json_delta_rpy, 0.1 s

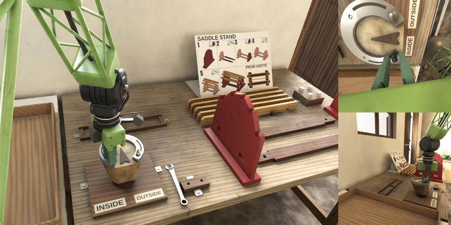R 661 97 129, 0 0 -100, -62 -78 0, 23. Base. Camera 173 -189 692, 79 21 -57, 30 -95 7

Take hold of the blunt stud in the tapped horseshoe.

{"arm": {"grip": 0.01}}
